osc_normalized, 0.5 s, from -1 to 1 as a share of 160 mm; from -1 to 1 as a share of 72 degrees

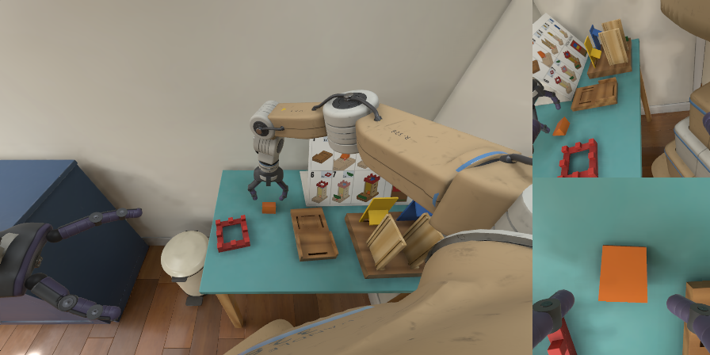R 483 -280 80, 0 0 -100, -53 -85 0, 75, tips 0 -46 146, 0 45 147. L 321 84 337, -29 -86 -43, -89 41 -22, 126, tips 0 75 146, 0 -74 147. Base. Camera 90 -39 663, 59 -35 -72, -50 -86 0

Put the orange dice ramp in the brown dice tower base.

[-0.006, -0.002, -0.012, 0.001, 0.001, -0.002, -0.19, 0.000, 0.000, 0.000, 0.000, 0.000, 0.000, -0.004, -0.005, 0.004, 0.000, 0.000, 0.000, -1.00, 0.000, 0.000, 0.000, 0.000, 0.000, 0.000, 0.000, 0.000, 0.000]
